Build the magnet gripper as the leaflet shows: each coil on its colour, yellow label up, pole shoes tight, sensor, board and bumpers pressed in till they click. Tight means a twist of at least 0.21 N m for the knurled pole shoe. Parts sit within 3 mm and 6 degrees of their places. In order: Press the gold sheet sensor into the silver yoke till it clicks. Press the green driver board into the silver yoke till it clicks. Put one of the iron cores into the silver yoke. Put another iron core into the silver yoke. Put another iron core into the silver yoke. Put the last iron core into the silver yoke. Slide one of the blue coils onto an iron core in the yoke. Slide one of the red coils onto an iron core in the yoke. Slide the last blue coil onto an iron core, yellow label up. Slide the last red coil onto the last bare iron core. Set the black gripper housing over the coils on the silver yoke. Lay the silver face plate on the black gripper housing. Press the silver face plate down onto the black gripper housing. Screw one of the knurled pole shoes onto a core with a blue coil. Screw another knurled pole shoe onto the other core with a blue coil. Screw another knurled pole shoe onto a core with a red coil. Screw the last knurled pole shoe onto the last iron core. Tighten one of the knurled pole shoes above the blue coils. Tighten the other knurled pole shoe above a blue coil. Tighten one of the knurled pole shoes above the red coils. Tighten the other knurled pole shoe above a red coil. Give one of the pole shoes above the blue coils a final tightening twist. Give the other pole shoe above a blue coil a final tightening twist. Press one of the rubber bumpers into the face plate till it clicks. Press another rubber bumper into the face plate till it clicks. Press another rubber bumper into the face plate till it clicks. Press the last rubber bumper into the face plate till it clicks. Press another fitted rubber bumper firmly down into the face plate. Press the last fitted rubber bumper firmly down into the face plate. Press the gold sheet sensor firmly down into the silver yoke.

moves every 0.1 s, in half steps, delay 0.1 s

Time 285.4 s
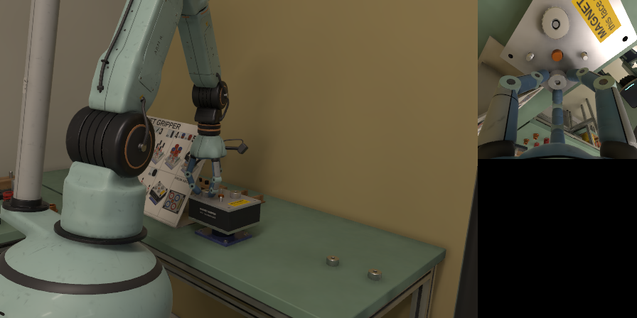C512 R487586545500600500452500412028t500479647i520511647m481511647e470454494

R500500500500504500500t500501499i495497499m501499499
R500500500500506500500t500505498i496497498m505497498
R500500500500514500500t500511496i490494495m511494495
R500500500500552500500t500513495i488493494m513492494
R500500500500590500500i488493494m513492493
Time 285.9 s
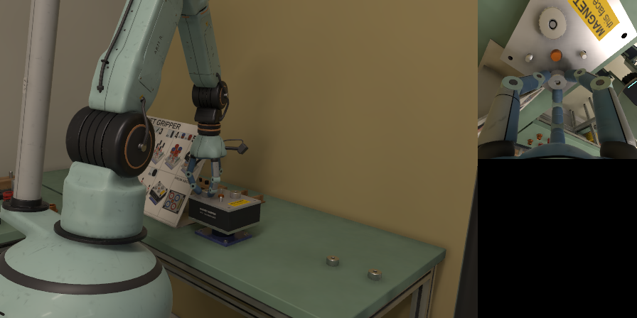C512 R487586545500600500442500419024t500481647i518510647m483511647e470454494

R500500500500606500500i487493493m513491493
R500500500500610500500t500512494i485492492m515490492
R500500500502610501500t500514493i484491491m516489491
R500500500502612501500i484490491m517489490
R500500500501612503500
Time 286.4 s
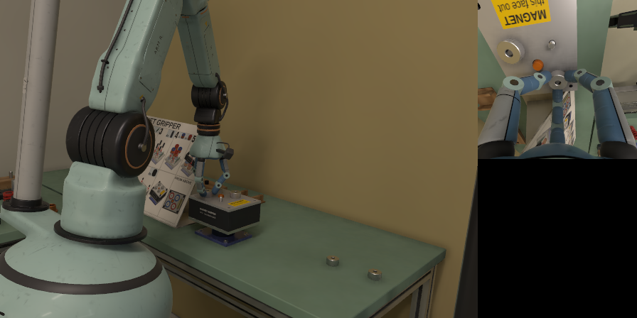C512 R487586545500600500400500506023t500482647i517510647m483510647e469454494

R500500500499610502500
R500500500499610502500
R500500500502612501500
R500500500502612501500
R500500500499610502500
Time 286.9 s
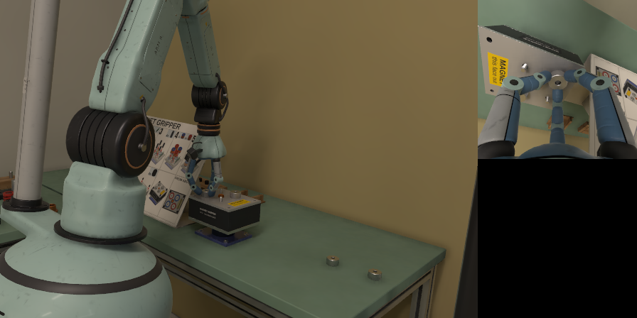C512 R487586545500600500446500584023t500481647i518510647m483510647e470454495

R500500500499610502500
R500500500502610501500
R500500500502610501500
R500500500502612501500
R500500500500610500500
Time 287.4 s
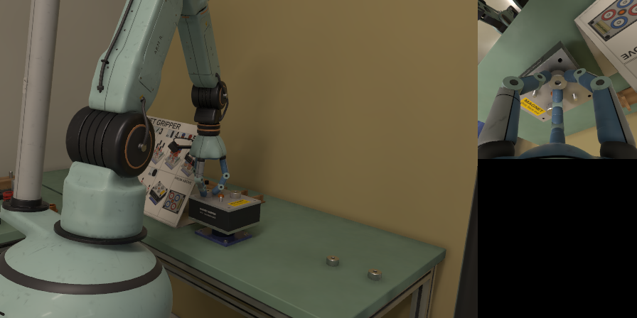C512 R487586545500600500546500589023t500481647i518510647m483510646e470454495

R500500500499610502500
R502500501501610503500
R500500500502610501500i483492491m516489491
R500500500500610500500
R500500500500610500500
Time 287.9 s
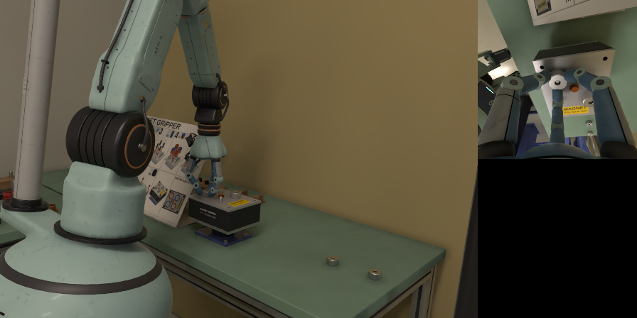C512 R487586545500600500600500495023t500481647i518510646m483510646e470454495

R502500501502612501500
R500500500502610501500
R500500500500608500500
R500500500500610500500
R500500500500610500500
